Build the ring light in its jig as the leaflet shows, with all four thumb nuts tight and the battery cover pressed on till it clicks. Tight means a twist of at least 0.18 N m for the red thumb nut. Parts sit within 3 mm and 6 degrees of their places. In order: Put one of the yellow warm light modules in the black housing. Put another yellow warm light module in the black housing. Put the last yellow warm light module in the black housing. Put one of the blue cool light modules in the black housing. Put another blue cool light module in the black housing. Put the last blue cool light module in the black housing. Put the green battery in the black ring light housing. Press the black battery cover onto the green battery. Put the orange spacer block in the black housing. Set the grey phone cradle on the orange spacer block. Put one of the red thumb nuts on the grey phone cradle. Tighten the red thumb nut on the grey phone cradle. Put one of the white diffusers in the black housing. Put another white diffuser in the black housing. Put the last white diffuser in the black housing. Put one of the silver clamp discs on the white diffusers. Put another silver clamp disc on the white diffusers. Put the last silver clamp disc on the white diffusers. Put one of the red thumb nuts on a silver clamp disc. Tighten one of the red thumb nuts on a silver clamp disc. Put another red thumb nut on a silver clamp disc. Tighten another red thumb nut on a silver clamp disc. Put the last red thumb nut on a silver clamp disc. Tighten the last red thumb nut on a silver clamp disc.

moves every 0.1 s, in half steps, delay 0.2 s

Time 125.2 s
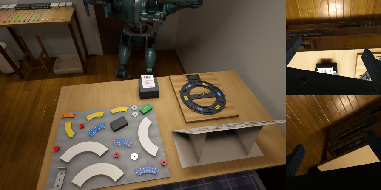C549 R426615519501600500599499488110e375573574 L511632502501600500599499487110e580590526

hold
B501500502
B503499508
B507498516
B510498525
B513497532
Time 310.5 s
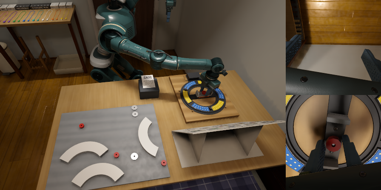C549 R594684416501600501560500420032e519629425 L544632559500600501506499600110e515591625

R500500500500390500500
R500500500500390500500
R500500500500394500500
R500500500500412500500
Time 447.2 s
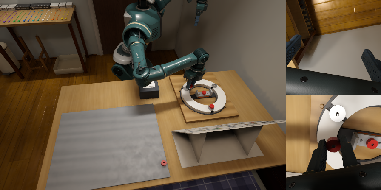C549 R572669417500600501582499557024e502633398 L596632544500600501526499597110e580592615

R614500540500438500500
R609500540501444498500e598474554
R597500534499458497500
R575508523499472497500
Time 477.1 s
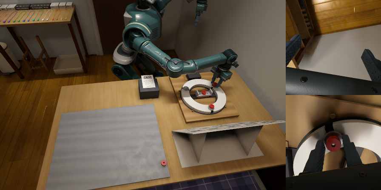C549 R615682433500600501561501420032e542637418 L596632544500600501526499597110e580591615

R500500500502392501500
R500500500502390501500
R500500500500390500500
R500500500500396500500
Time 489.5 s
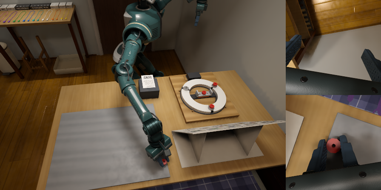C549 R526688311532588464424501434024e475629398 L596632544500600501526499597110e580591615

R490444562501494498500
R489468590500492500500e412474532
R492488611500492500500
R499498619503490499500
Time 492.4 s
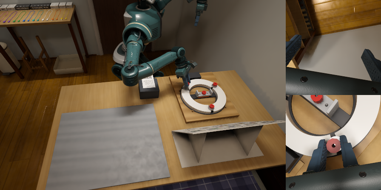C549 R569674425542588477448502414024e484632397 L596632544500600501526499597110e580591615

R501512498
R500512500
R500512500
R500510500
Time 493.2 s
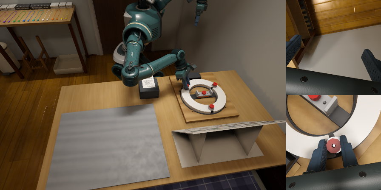C549 R569678424541588476448501414024e483633397 L596632544500600501526499597110e580591615

R500500500500500500500
hold
hold
hold
hold
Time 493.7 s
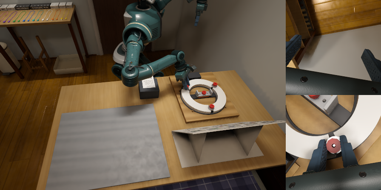C549 R569679424541588477448501414024e483633397 L596632544500600501526499597110e580591615

hold
R498500499500500500510
R498500499499500502508
hold
R502500501501480503500
R502500501503454507500
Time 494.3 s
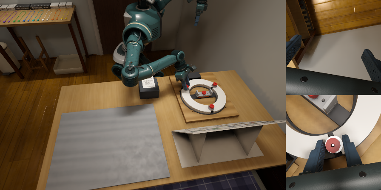C549 R569679424540588476448501414032e483633397 L596632544500600501526499597110e580591615

R499502502504436509500
R498502503503426511500
R498502503502418513500
R499500502502412513500
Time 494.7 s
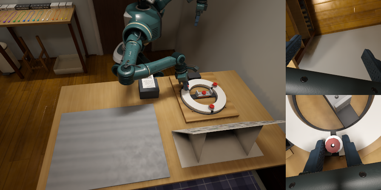C549 R569680425542591493483500401032e479631397 L596632544500600501526499597110e580591615

R499500502497408512500
R498500503494404513500
R498502503493400512500
R497502501490396508500
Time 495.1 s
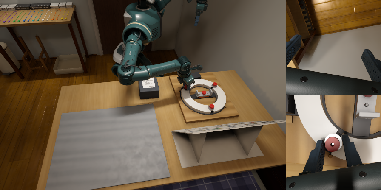C549 R569680425529594516549500413032e479631397 L596632544500600501526499597110e580591615

R497500501489394507500
R497500501487392506500e556510502
R498502499486394503500
R499500497487394499500
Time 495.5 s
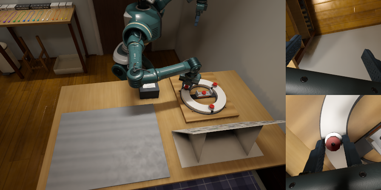C549 R568680426506597523597500474032e490635397 L596632544500600501526499597110e580591615

R498502499488396497500
R498500499489398495500
R499500497491404492500
R501500498494408491500
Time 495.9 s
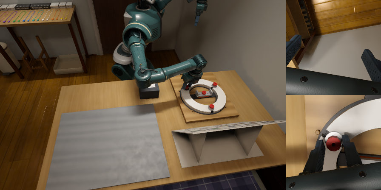C549 R568680425493599512586499552032e499637398 L596632544500600501526499597110e580592615

R500502500494412491500
R500502500495418492500
R501502498498426492500
R502500501500434493500
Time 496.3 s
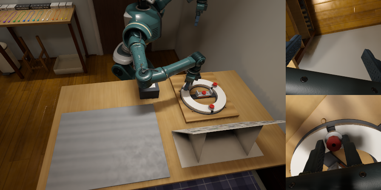C549 R568680425496600502533500595032e501637398 L596632544500600501526499597110e580592615

R500500500500456496500
R500500500501482498500
hold
hold
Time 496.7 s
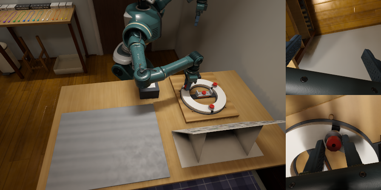C549 R568681425501600501492500600032e499637398 L596632544500600501526499597110e580592615

R500500500500500500468
hold
hold
hold
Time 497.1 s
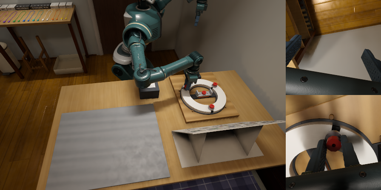C549 R568681425500600501491499600024e498637397 L596632544500600501526499597110e580592615

R501500498500508500500
R501500498500530500500
R501500498500556500500
R501500498498586499500e498494499
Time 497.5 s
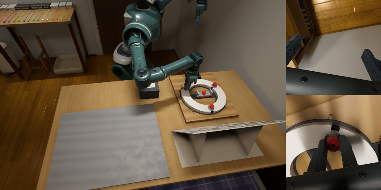C549 R568681425500600501497499600023e499637398 L596632544500600501526499597110e580592615

R499500497498606499500
R499500497498614499500
R499500497498616499500
R499500497498616499500
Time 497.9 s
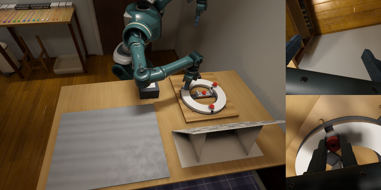C549 R568681425501600501559499580023e498636397 L596632544500600501526499597110e580592615

R499500497498614499500
R499500497500614500500
R499500497499616502500
R499500497497618501500
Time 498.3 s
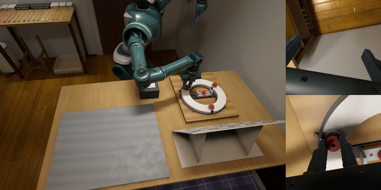C549 R568681425501600501600499506023e498637398 L596632544500600501526499597110e580592615

R499500497498614499500e500494500
R499500497498614499500
R499500497499616502500
R498500499500616500500
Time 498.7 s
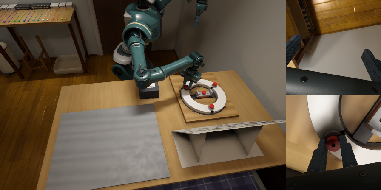C549 R568681425501600501569500427023e498637398 L596632544500600501526499597110e580591615

R498500499498616499500
R498500499497614501500
R498500499499614502500
R498500499500616500500
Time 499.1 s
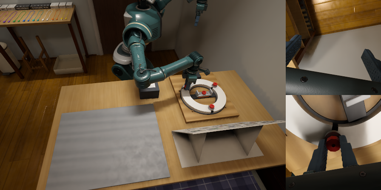C549 R568681425501600501488501401023e498637398 L596632544500600501526499597110e580591615

R498500499497616501500
R498500499499614502500e503494499
R498500499500614500500
R498500499497616501500
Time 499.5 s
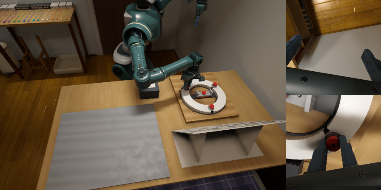C549 R568681425501600501416501445023e498638398 L596632544500600501526499597110e580591615

R498500499499616502500
R500500500500614500500
R500500500500608500500
R500500500500584500500
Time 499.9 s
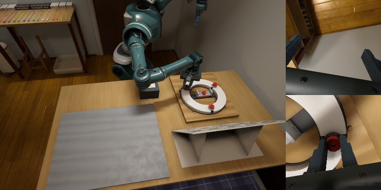C549 R568681425501600501404500529023e498638398 L596632544500600501526499597110e580592615

R500500500499558502500
R500500500500530500500
hold
hold
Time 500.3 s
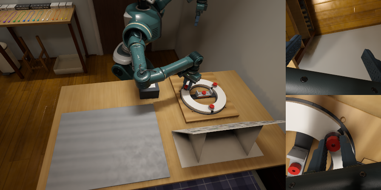C549 R568681425501600501435500576023e499638398 L596632544500600501526499597110e580592615

R500500500500476500510
R500500500500448500509
R500500500500418500500
R500500500500396500500
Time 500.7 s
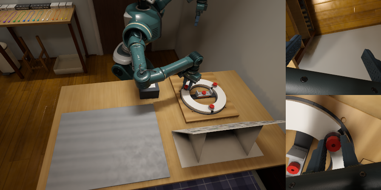C549 R568681425501600501427500568030e499638398 L596632544500600501526499597110e580592615

R500500500500390500500
R500500500500388500500
R500500500500386500500e498492499
R500500500500384500500
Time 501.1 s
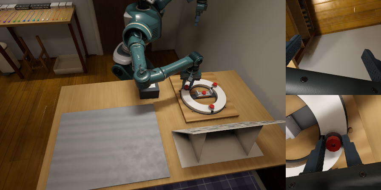C549 R568681425501600501400501498032e499638398 L596632544500600501526499597110e580592615

R500500500500386500500
R498502499499388502500
R500500500500386500500
R500500500502386501500
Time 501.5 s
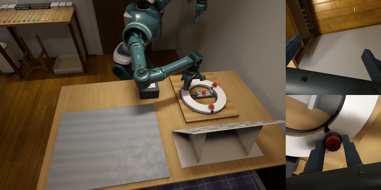C549 R568681425501600501438501422032e498637398 L596632544500600501526499597110e580591615

R500500500502388501500
R500500500500386500500
R500500500500386500500
R500500500500388500500
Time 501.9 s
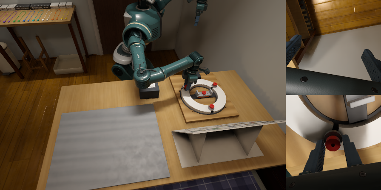C549 R568681425500600501520501402032e498638398 L596632544500600501526499597110e580591615

R500500500500386500500e498494499
R500500500500388500500
R500500500502388501500
R500500500502386501500
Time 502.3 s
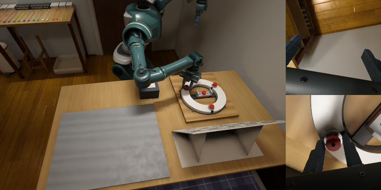C549 R568681425501600501588500452032e498637398 L596632544500600501526499597110e580591615

R500500500500386500500
R500500500500388500500
R500500500500386500500
R500500500500388500500
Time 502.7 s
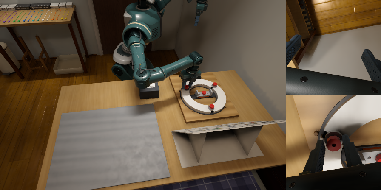C549 R568681425501600501593499537032e498637398 L596632544500600501526499597110e580591615

R500500500500386500500e498492499
R500500500499390502500
R501500498499410502500
R500500500500436500500
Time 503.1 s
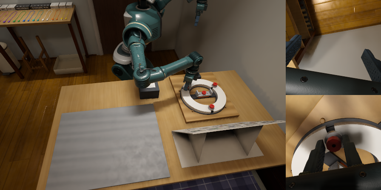C549 R568681425501600501533499594032e498636397 L596632544500600501526499597110e580591615

R500500500500468500500
R500500500500490500500
hold
hold
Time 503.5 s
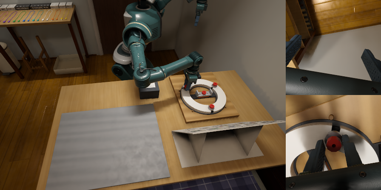C549 R568681425501600500493500600032e498636397 L596632544500600501526499597110e580591616

R500500500500500500468
hold
hold
hold
R501500498500504500500
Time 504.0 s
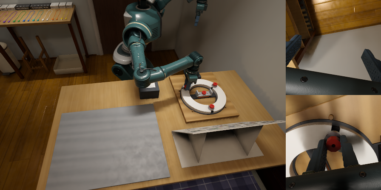C549 R568681425501600501493499600025e498636397 L596632544500600501526499597110e580591616

R501500498500524500500
R501500498500550500500
R501500498500580500500
R501500498500604500500
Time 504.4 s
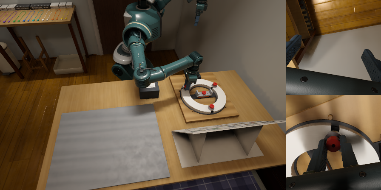C549 R568681425501600501500499600024e498636397 L596632544500600501526499597110e580591616

R501500498498614499500
R499500497498616499500
R499500497498614499500
R499500497498616499500
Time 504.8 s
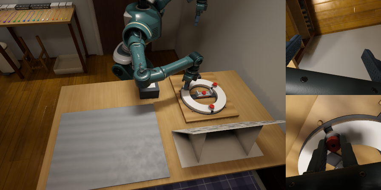C549 R568681425500600501566499575024e498637398 L596632544500600501526499597110e580591616

R499500497498614499500e497492498
R499500497498614499500
R499500497498616499500
R499500497500616500500
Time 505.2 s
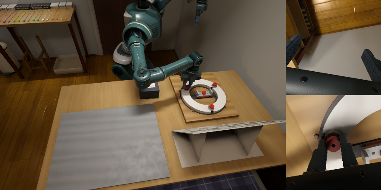C549 R568681425501600501600499499024e498637398 L596632544500600501526499597110e580591616

R499500497498616499500
R499500497497616501500
R498500499499614502500
R498500499498614499500
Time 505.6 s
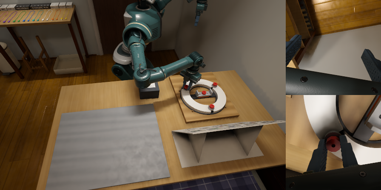C549 R568681425501600501563500422024e498637398 L596632544500600501526499597110e580591615

R498500499498616499500
R498500499500614500500
R498500499499614502500
R498500499499612502500e498498499
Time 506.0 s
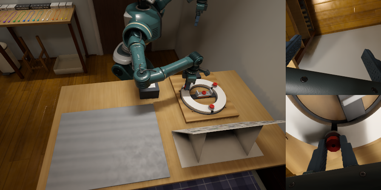C549 R568681425501600501481501402024e498638398 L596632544500600501526499597110e580591615

R498500499498614499500
R498500499497612501500
R498500499499614502500
R498500499500614500500
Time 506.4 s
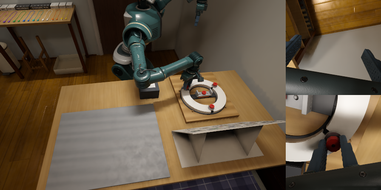C549 R568681425501600501413501451024e498638398 L596632544500600501526499597110e580591615

R498500499500614500500
R500500500500610500500
R500500500500588500500e503492499
R500500500500564500500
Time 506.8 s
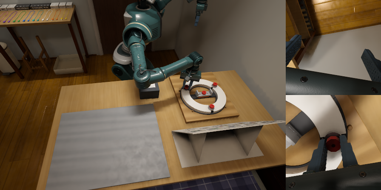C549 R568681425501600501407501536024e498638398 L596632544500600501526499597110e580591615

R500500500500534500500
R500500500500512500500
hold
hold
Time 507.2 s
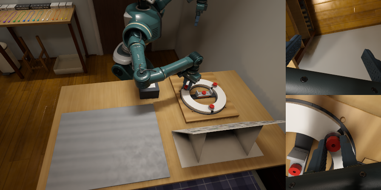C549 R568681425501600501435500576024e498638398 L596632544500600501526499597110e580592615

R500500500500474500510
R500500500500446500508
R500500500500420500500
R500500500500398500500
